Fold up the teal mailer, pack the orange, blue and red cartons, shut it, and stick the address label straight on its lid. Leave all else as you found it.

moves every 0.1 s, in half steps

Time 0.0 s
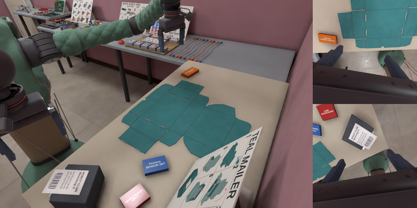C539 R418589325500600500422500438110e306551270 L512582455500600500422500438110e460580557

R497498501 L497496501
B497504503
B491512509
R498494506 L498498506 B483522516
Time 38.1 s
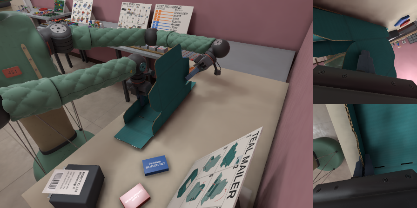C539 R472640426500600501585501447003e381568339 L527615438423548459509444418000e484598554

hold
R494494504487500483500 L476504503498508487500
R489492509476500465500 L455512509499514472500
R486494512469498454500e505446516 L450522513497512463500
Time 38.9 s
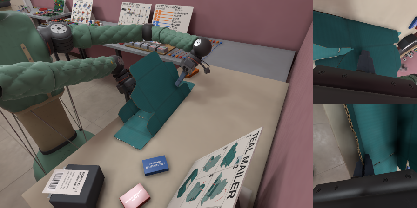C539 R469640428547583470570444455003e382552343 L515626442443573462477442422000e478594568

R492500504480500470500 L492546506492502468500
R493498502488500484500e513492523 L497534503493502477500
R496498501 L501520503
R498494499505500510500 L526504498502496520500e519516462
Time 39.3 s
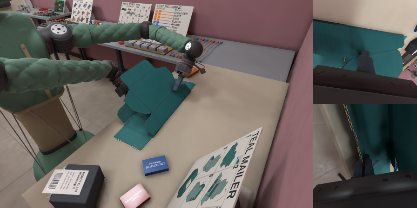C539 R468641429559572462560430461003e384549347 L515633442455579459465442426000e475593573

R501492496515500524500 L551488491507492549500
R504492493526500538500 L559484481511492552500
R507490492533500548500 L550486474510494545500
R507488492535502553500 L543492478510496533500
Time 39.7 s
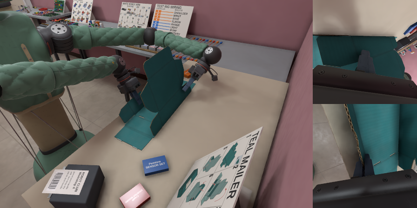C539 R470640428537590476576456453003e381553341 L527631439432561460491439421000e482599558

R506490494534502551500 L541502484510498520500
R506494494531502548500 L541512490508498513500
R506496496527500540500 L542520493
R503498499516500522500 L555530493490498486500
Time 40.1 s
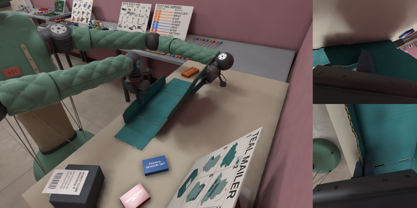C539 R472639426503600498585497447003e381564339 L537635437426555462499443418000e485603545

L564534491476498469500
L543520497481498475500
L515504499
hold
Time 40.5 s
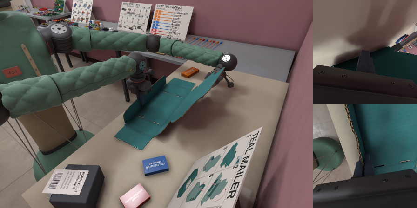C539 R472639426500600500585500447003e381565339 L546640436435561455491435425000e486605544

hold
R498498499
hold
R499500497509500511500e513524513 L502496513487498489500
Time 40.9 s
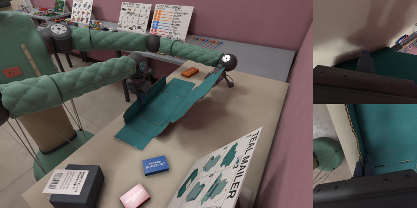C539 R472639426499600501585501447003e382565339 L546640435435561454490434426000e486605544

R502506494520500530500 L509498537465494472500
R504508495528500543500 L499494561452494461500
R506508494531500548500 L475484570453496457500e449474631
R508508494531500548500 L451476562464498461500
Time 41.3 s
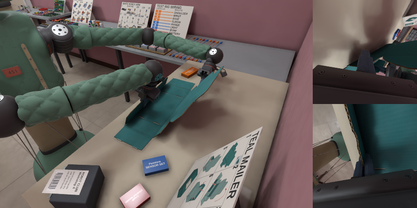C539 R474640425466592521578539451003e385577343 L544639448455559433471419449000e477601567

R506508494528502543500e531566552 L435472546481500469500
R501506496513502519500 L428474521497500472500
R496502501492502485500 L427472497509496465500
R491500503473502460500 L432480478524494459500
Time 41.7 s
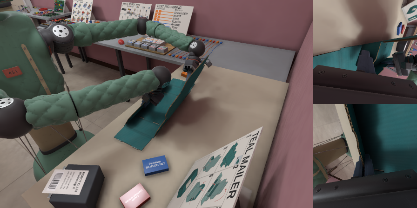C539 R474640424462589524576545453003e387582346 L529634450472569433452430447000e467588586

R488500505467502452500e483442474 L440490466534490454500e500496500
R487500506467502452500 L452506459538488454500e516506478
R489502507470500457500 L465516459539486456500
R492502506477500467500 L478518459538484462500
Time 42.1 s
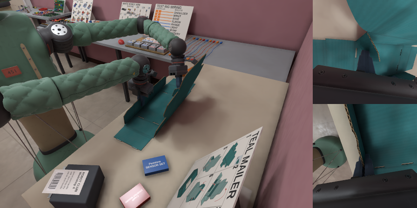C539 R472640426496600503584505446003e382567340 L520636442505590456441467427000e468587585

L487522462534484467500
L496520467525488474500
L500518473518492483500
L499514485512494489500
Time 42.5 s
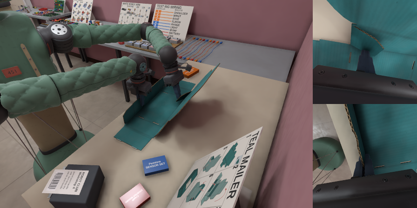C539 R472640426499600501584501446003e382565339 L519641435523593473443490418000e475594573

L497504495
hold
hold
hold
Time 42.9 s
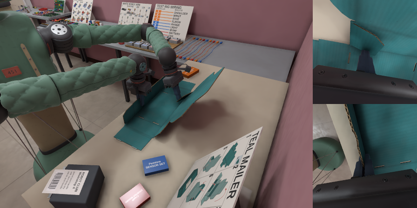C539 R472640426499600501584501446003e381565339 L519641435524593474444492418000e475595572

hold
hold
L498498499
hold
L498498499
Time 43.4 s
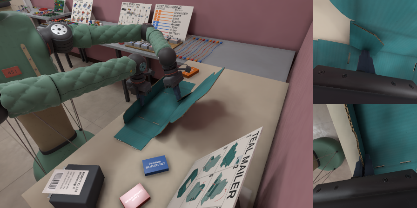C539 R472640426499600501584501446003e381565339 L519641435524593474444492418000e476595572

hold
hold
hold
L499500496
L499504497498500499500
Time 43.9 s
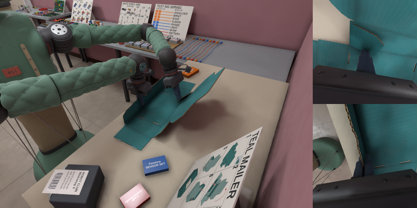C539 R472640426499600501584501446003e381565339 L520641435524593474444492418000e476596571

L486502525496502505500
L473496557494502511500
L475484582493502517500
L486474596489504522500
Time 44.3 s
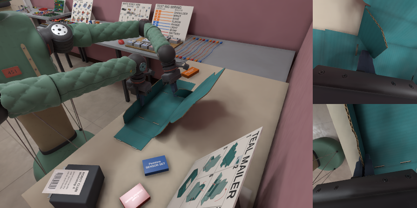C539 R472640426499600501584501446003e381565339 L516641445517594470444484419000e469589583

L503464606488504525500
L514458606490504524500
L508462612490504524500
L490470608490504524500
